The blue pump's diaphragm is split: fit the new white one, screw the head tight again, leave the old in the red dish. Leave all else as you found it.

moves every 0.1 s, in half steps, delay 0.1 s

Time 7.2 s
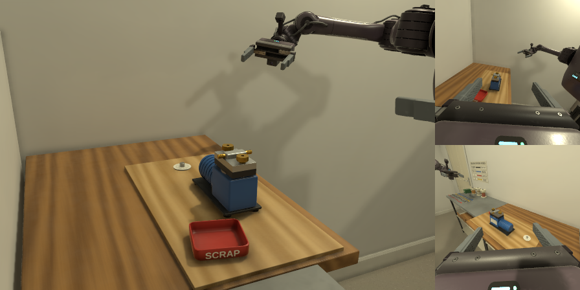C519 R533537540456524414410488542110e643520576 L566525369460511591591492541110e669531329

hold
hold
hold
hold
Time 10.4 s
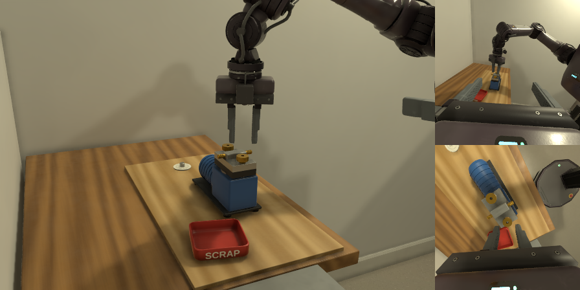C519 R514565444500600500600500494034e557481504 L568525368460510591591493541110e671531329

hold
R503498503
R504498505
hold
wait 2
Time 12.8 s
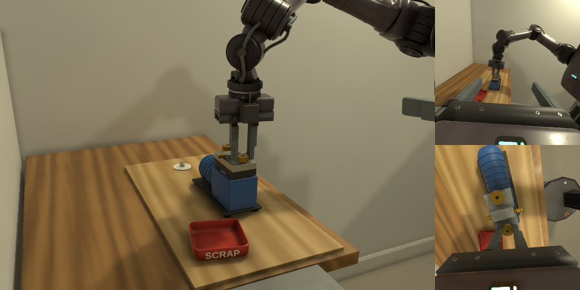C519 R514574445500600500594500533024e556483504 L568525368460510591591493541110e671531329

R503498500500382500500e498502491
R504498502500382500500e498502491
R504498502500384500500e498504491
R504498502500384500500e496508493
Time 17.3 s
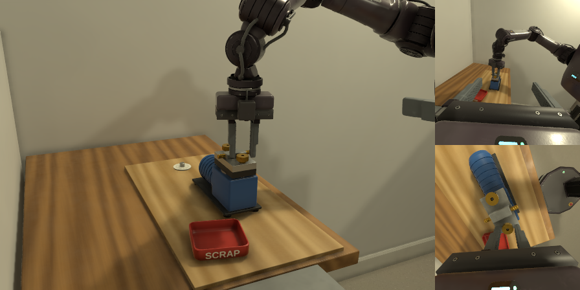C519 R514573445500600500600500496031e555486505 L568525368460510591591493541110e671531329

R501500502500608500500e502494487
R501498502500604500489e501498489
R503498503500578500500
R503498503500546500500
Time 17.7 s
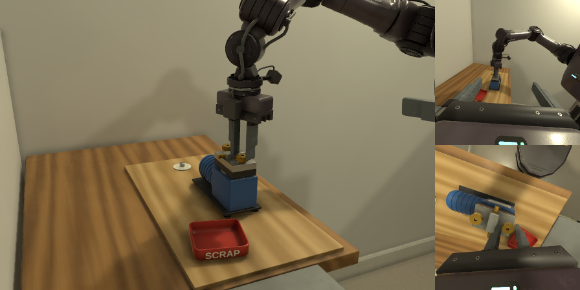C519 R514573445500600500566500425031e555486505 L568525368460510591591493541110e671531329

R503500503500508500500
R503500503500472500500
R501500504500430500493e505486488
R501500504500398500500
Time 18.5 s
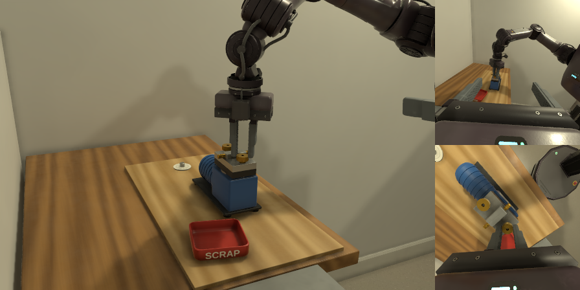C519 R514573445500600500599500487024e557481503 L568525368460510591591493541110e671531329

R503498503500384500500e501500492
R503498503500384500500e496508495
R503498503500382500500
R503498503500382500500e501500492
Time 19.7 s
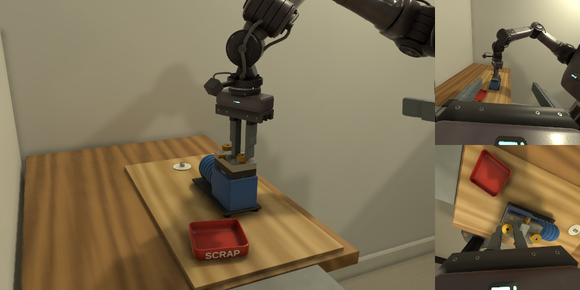C519 R514573444500600500417500555024e558480503 L568525368460510591591493541110e671531329

R501500504500384500500e499502493
R501500504500388500510e498506494
R501500504500416500507
R501500504500450500500
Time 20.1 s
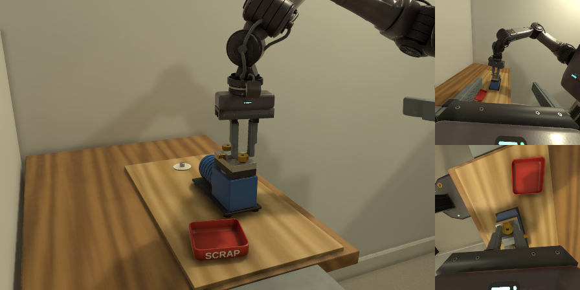C519 R514573444500600500404500472024e557481503 L568525368460510591591493541110e671531329

R501500504500476500500
hold
hold
hold
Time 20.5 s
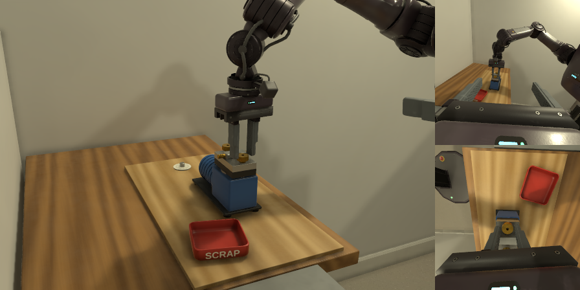C519 R514573445500600500414500449031e558480503 L568525368460510591591493541110e671531329

hold
hold
R503498503500516500500
R503498503500538500500
R501500502500570500500
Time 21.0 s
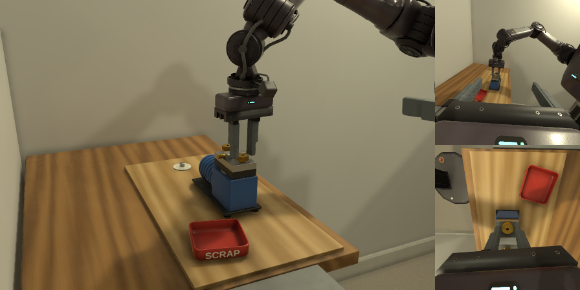C519 R514573445500600500411500454031e558480503 L568525368460510591591493541110e671531329

R500500503500600500500
R500500503500614500500
R503500503500616500500
R503500503500618500500e494514500
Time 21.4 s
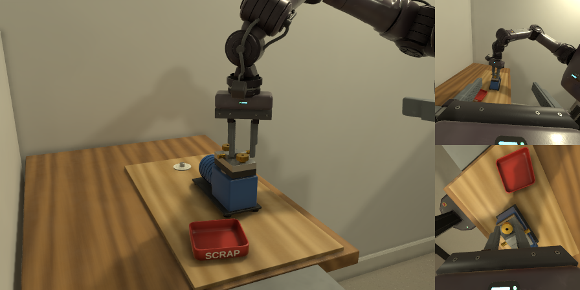C519 R514573445500600500402500520031e556484504 L568525368460510591591493541110e671531329

R503498503498618501500e497506497
R503498503500616500500e501500492
R503500503500616500500e499502490
R501498502501616502500e499502490
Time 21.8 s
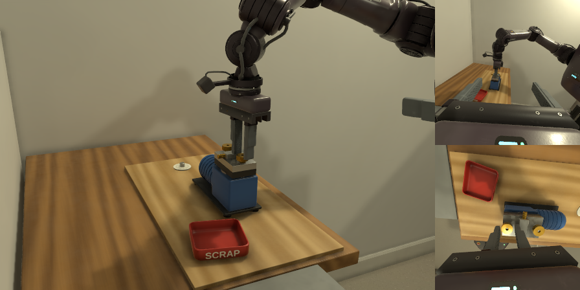C519 R514573445500600500455500589031e555486505 L568525368460510591591493541110e671532329

R501500502500618500500e498504491
R503500503500618500500e498504491
R501498504500616500500e499500493
R503498503500616500500e499504493
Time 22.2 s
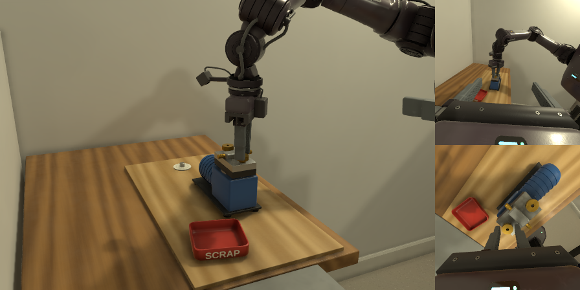C519 R514573445500600500541500591031e555486505 L568525368460510591591493541110e671531329

R501498502500618500500e501500492
R503500503500618500500e499502493
R501498502500616500500e499502493
R503500503500618500500e498506494
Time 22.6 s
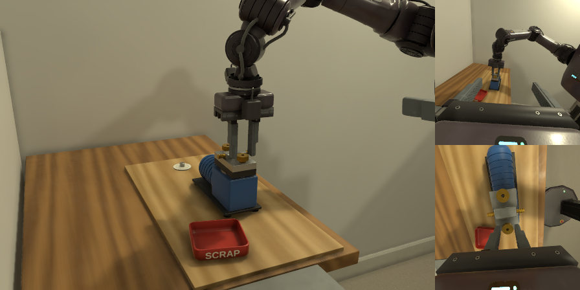C519 R514573445500600500597500525031e555486505 L568525368460510591591493541110e671531329

R503500503500618500500e498504491
R503500503500616500500e499502490
R501498502500610500489e499502490
R503498503500582500500
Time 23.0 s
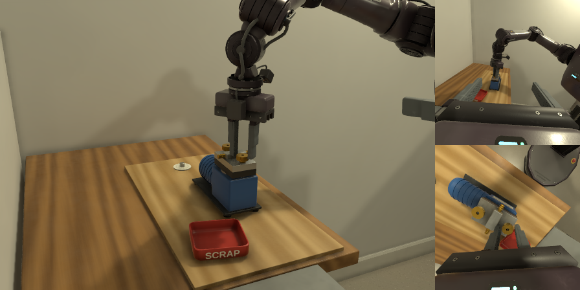C519 R514573445500600500580500440031e555486505 L568525368460510591591493541110e671531329

R503498503500548500500
R500500503500508500500
R500500503500472500500
R501500504500432500493e505486488
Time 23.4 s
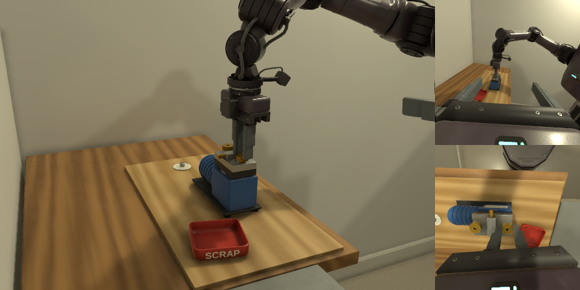C519 R514573445500600500552500415024e555487505 L568525368460510591591493541110e671531329

R501500504500400500500
R500500503500386500500
R501500504500382500500e510478484
R501500504498382501500e506484489
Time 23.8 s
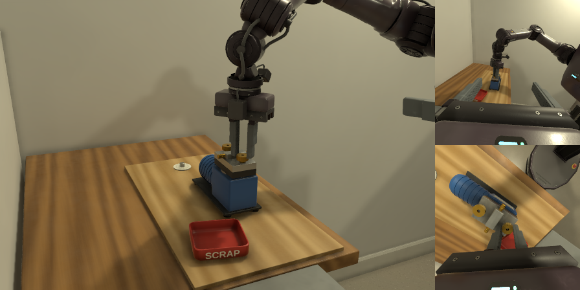C519 R514573445500600501594500466024e556483504 L568525368460510591591493541110e671531329

R501500504500382500500e502496493
R501500504500384500500e499502493
R503500503500384500500e498506494
R503500503500384500500
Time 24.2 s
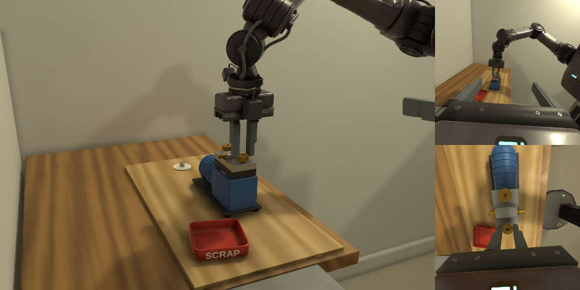C519 R514573445500600500585500552024e557481503 L568525368460510591591493541110e671531329

R503500503500382500500e499502493
R503500503500382500500e496508493
R503500503500382500500e496506493
R503500503500382500500e498504491
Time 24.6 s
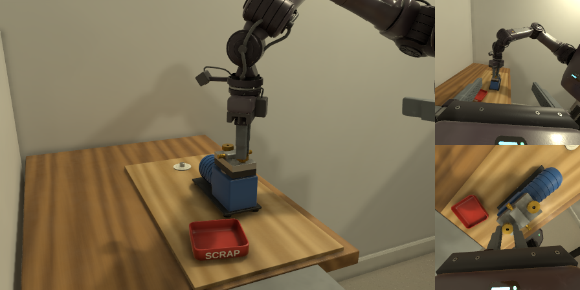C519 R514573445500600500513500599024e557481503 L568525368460510591591493541110e671531329

R501500504500384500500e498504491
R501500504500384500500e499502490
R501500504500382500500e498504491
R501500504500382500500e498504491
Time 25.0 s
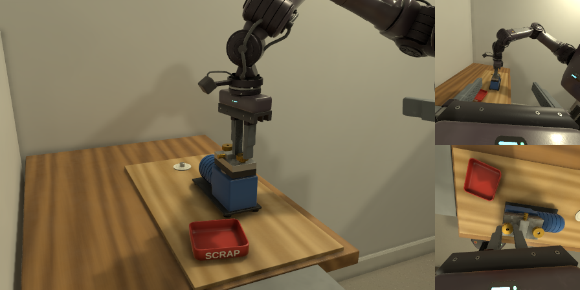C519 R514573444500600500431500573024e557481503 L568525368460510591591493541110e671531329

R501500504500384500500e499502490
R501500504500382500500e498504491
R501500504500388500510e498504491
R501500504500418500507
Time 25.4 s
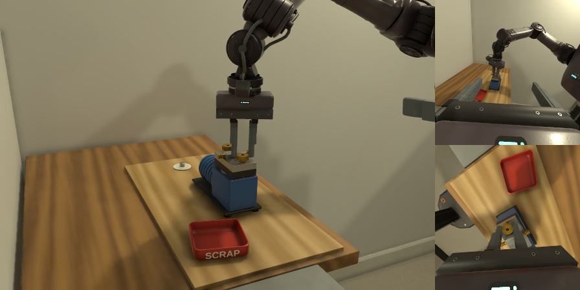C519 R514573444500600500400500491024e557481503 L568525368460510591591493541110e671531329

R501500504500452500500
R501500504500492500500
R501498502500528500500
R501498502500568500500
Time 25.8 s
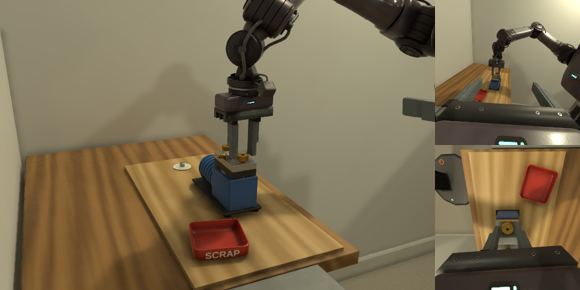C519 R514573445500600500411500454031e558480503 L568525368460510591591493541110e671531329

R503500503500602500500
R503500503500616500500
R501498502500616500500
R501498502500616500500e495514497
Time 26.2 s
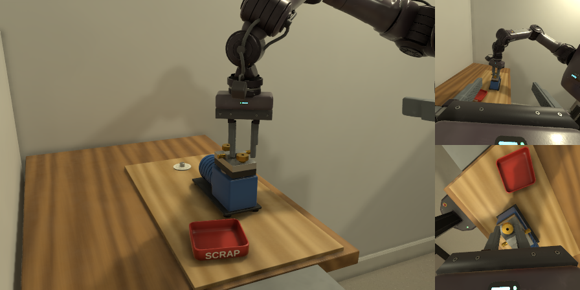C519 R514573445500600500402500521031e556484505 L568525368460510591591493541110e671531329

R501500502500616500500e498506494
R503500503501616502500e501500492
R503498503500618500500e499502493
R501498502500618500500e499502493
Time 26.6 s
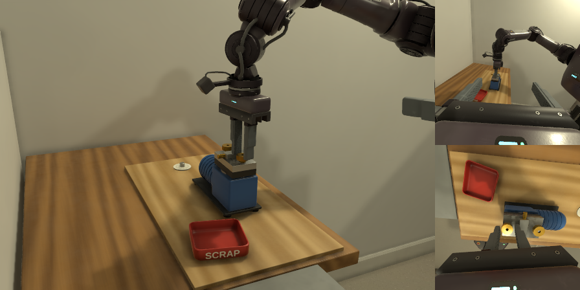C519 R514573445500600500454500589031e555486505 L568525368460510591591493541110e671531329

R501500504500616500500e499500490
R503500503500616500500e499504493
R503498503500616500500e499504493
R503498503500618500500e498504491
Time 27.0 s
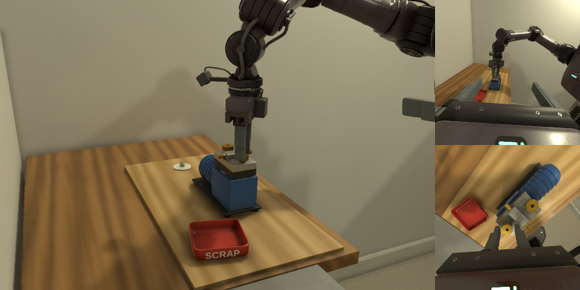C519 R514573445500600500541500591031e555486505 L568525368460510591591493541110e671531329

R501498502500618500500e499500490
R500500503500618500500e498504491
R501500504500616500500e499502490
R503500503500616500500e501500492
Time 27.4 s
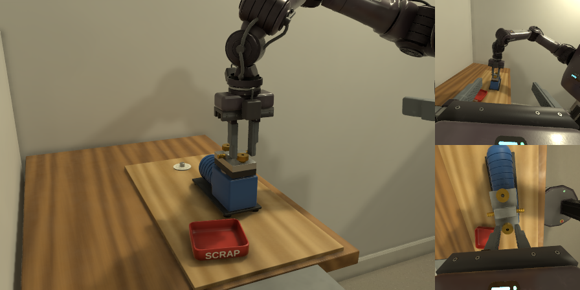C519 R514573445500600500597500525031e555486505 L568525368460510591591493541110e671531329

R501498502500618500500e499502493
R501498502500618500500e498504491
R503500503500610500489e498504491
R503500503500582500500
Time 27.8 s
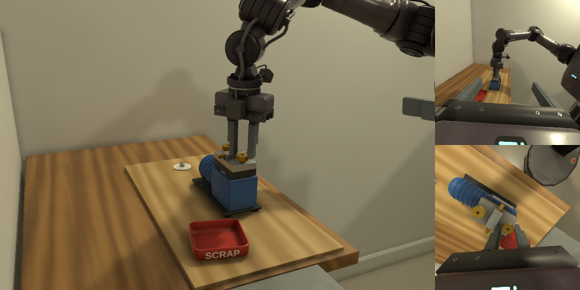C519 R514573445500600500580500440031e555486505 L568525368460510591591493541110e671531329

R503498503500550500500
R503498503500524500500
hold
R500498503500500500493
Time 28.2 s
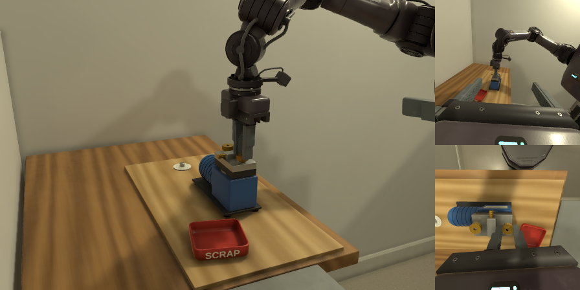C519 R514573445500600500548500412024e555487505 L568525368460510591591493541110e671531329

hold
hold
hold
R500498503498484501500
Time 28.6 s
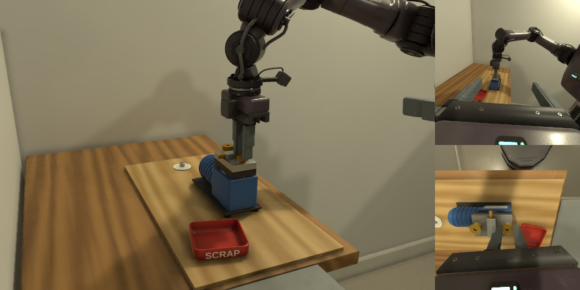C519 R514573445500600500547500412024e555487505 L568525368460510591591493541110e671531329

R500498503498464501500
R500498503500430500500e505486488
R500498503500398500500
R500498503500384500500
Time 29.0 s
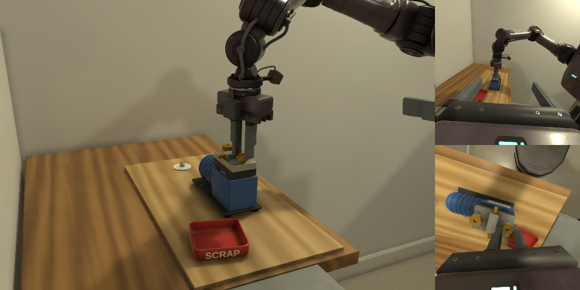C519 R514573445500600500578500437024e555486505 L568525368460510591591493541110e671531329

R500498503498382501500e511476485
R500498503498384501500e508484488
R501498504500382500500e502496490
R501498504500382500500e499500493
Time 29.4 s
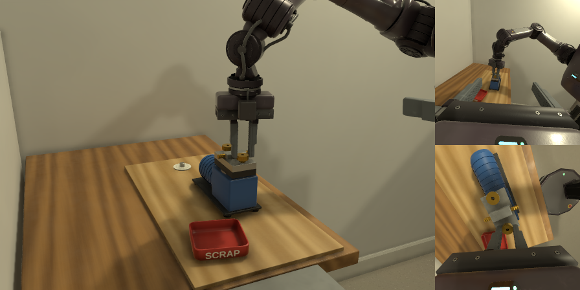C519 R514573445500600500598500521024e557481503 L568525368460510591591493541110e671532329

R503498503500384500500e499502493
R503498503500384500500
R503498503500382500500e499502493
R503498503500382500500e495510497
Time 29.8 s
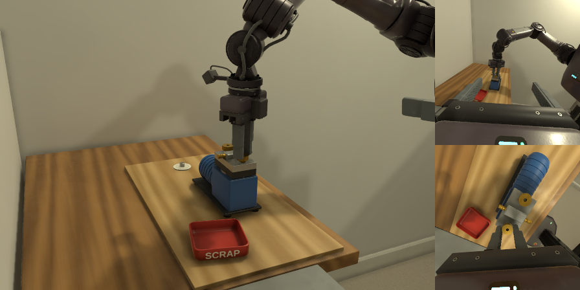C519 R514573445500600500545500589024e558480503 L568525368460510591591493541110e671531329

R503498503500384500500
R503498503500384500500e499502493
R503498503500382500500e498508494
R501498504500382500500
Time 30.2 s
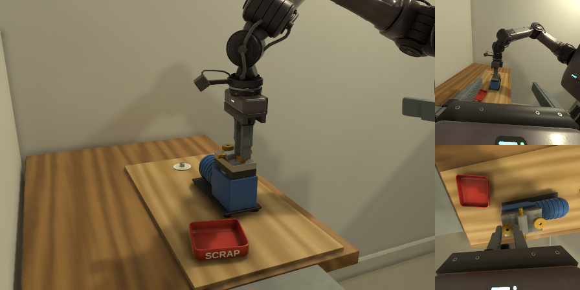C519 R514573444500600500459500591024e557481503 L568525368460510591591493541110e671531329

R501498504500384500500e498504491
R501498504500384500500e495508494
R501498504500382500500e498504491
R501498504500382500500e498504491
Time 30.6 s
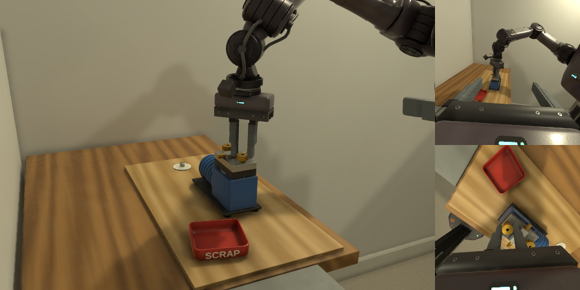C519 R514573444500600500403500525024e557481503 L568525368460510591591493541110e671531329

R501498504500388500510
R501498504500418500507e499500490
R501498504500452500500e496510493
R501500504500492500500
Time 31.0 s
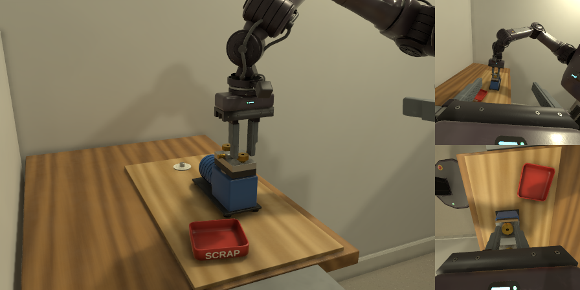C519 R514573444500600500410500456033e558480503 L568525368460510591591493541110e671531329

R503500503500528500500
R501498502500568500500
R501500502500602500500e492518497
R503500503500614500500
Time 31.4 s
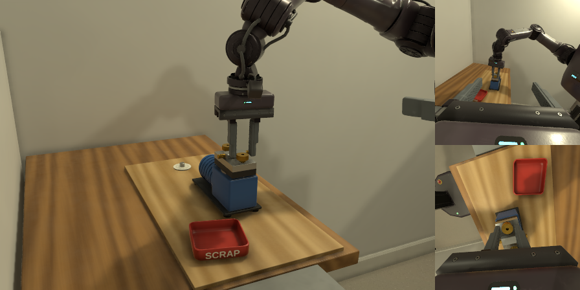C519 R514573445500600500401500487031e557483504 L568525368460510591591493541110e671531329

R503498503500616500500
R503500503500618500500e493518498
R501500502500618500500e499502490
R501498502500616500500e501500492
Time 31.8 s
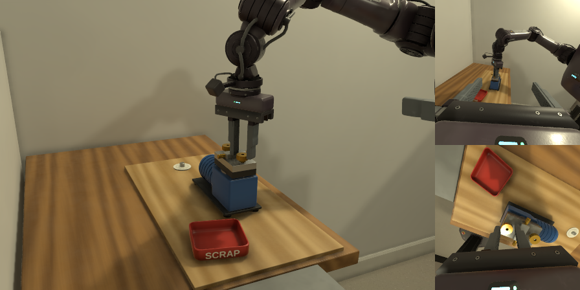C519 R514573445500600500428500569031e555486505 L568525368460510591591493541110e671531329

R503498503500616500500e501498492
R503500503500618500500e499500493
R503498503501618502500e499504493
R501498504500616500500e499502493
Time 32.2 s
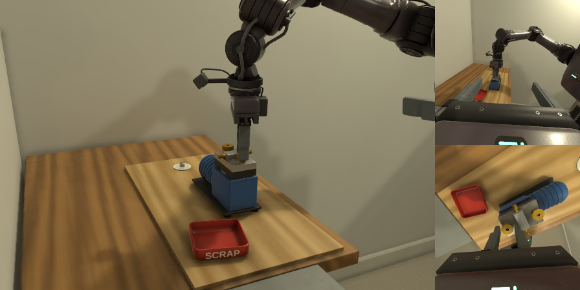C519 R514573445500600500509500600031e555486505 L568525368460510591591493541110e671531329

R501500502500616500500e499504493
R501500502500616500500e499502493
R503500503500618500500e498506491
R503498503500618500500e499502493
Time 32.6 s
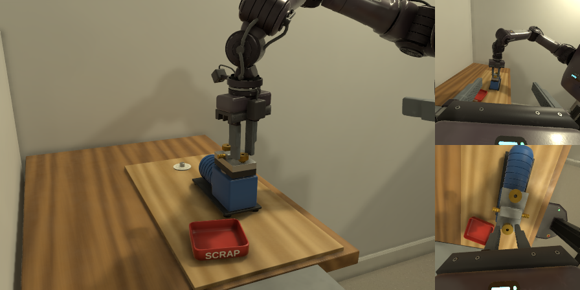C519 R514573445500600500583500556031e555486505 L568525368460510591591493541110e671531329

R503498503500618500500e498504491
R501498502500618500500e499500490
R501500504500616500500e499500490
R503498503500616500500e499504493
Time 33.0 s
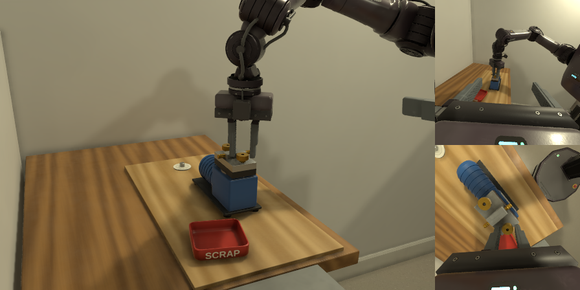C519 R514573445500600500595500470031e555486505 L568525368460510591591493541110e671531329

R503500503500612500489e498506494
R501500502500584500500
R501498502500548500500
R503498503500508500500
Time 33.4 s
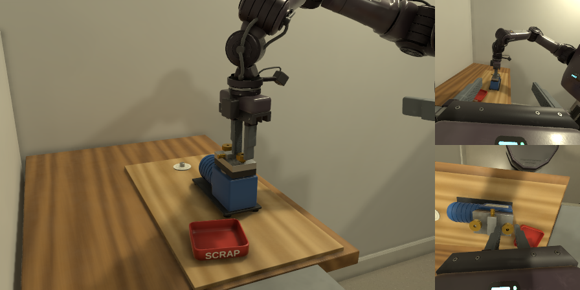C519 R514573445500600500553500415024e555487505 L568525368460510591591493541110e671531329

R501498504500472500493
R501498504500430500500e506486489
R501498504500398500500
R501498504500384500500
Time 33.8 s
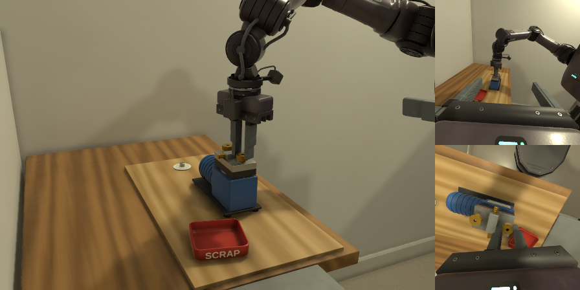C519 R514573445500600500578500437023e555486505 L568525368460510591591493541110e671531329

R501498504500382500500e510476484
R501498504500384500500e507484486
R501498504500384500500
R501498504500384500500e499502493
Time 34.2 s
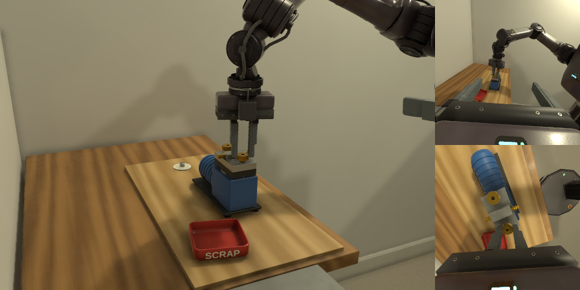C519 R514573445500600500598500521023e557481503 L568525368460510591591493541110e671531329

R501498504500382500500e498506494
R501498504500382500500e499502493
R501498504500384500500e498502491
R501498504500384500500e496506493
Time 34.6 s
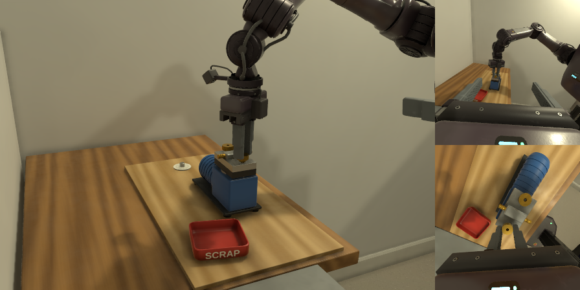C519 R514573445500600500545500589023e557481503 L568525368460510591591493541110e671531329

R501498504500382500500
R501498504500382500500e501502492
R501498504500384500500e498508494
R501498504500384500500
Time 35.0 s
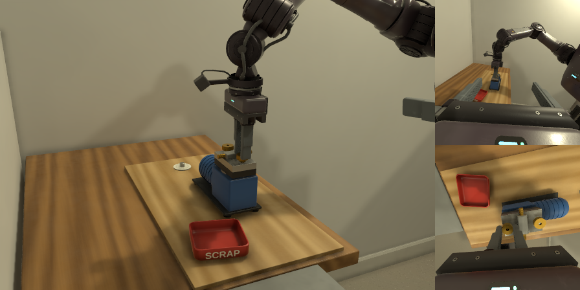C519 R514573445500600500459500591023e558481503 L568525368460510591591493541110e671531329

R501498504500382500500e498502491
R501498504500382500500e495508494
R501498504500384500500e499504493
R501498504500382500500e499504493
